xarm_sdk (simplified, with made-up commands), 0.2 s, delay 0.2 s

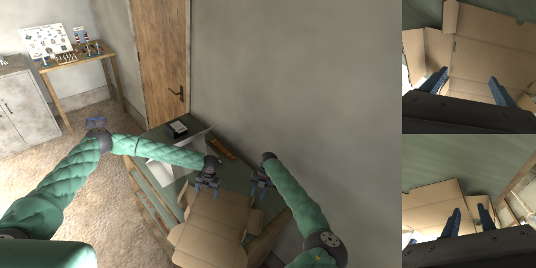R 902 -147 99, -40 -7 -91, 18 -98 -1, 37. L 765 82 105, -12 -2 -99, 18 -98 0, 89. Base. Camera 166 -212 1135, 64 36 -68, 53 -85 4
right.set_servo_cartesian([902.1, -147.2, 99.0, -179.5, 24.1, 10.4])
right.set_gripper_position(283)
left.set_servo_cartesian([764.8, 81.8, 105.2, -180.0, 6.9, 10.5])
left.set_gripper_position(684)
base.move(0.0, 0.0, 0.0)

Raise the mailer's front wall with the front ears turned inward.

right.set_servo_cartesian([922.7, -132.9, 94.1, -180.0, 30.0, 10.6])
left.set_servo_cartesian([771.8, 32.2, 61.7, -180.2, 12.1, 10.4])
base.move(-0.2, 0.0, 0.0)
